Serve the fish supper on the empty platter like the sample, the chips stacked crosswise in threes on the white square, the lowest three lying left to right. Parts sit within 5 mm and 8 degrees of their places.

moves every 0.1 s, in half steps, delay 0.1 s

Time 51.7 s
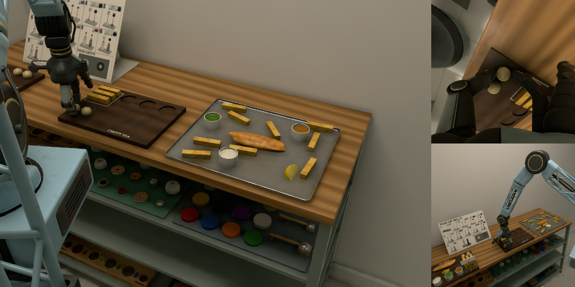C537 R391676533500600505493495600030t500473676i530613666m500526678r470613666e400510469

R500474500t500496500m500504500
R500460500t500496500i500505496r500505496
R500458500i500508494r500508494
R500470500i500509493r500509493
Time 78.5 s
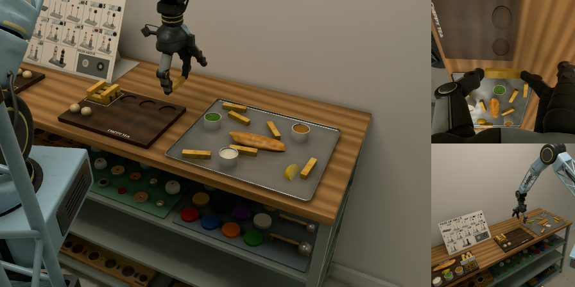C537 R469654535501600502544498590075t500448676i530613666m500547678r470618663e436502459

R372502546
R372504546
R373506548
R373506548
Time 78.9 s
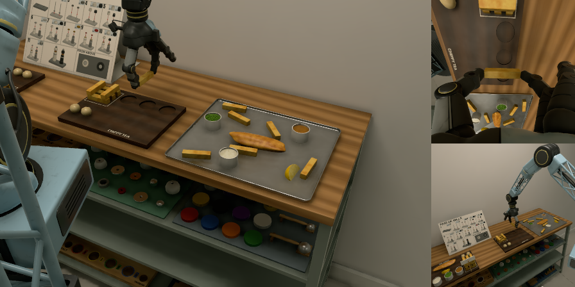C537 R443654544501600502544498590075t500448676i530613666m500547678r470618663e421504463

R373510548
R377514545
R391526541
R409534533503500501500
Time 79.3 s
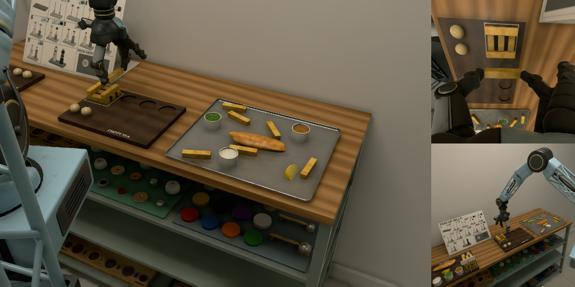C537 R418657554501600502544498590075t500448676i530613666m500547678r470618663e408508468

R446546519
R478548507
R498534501
hold
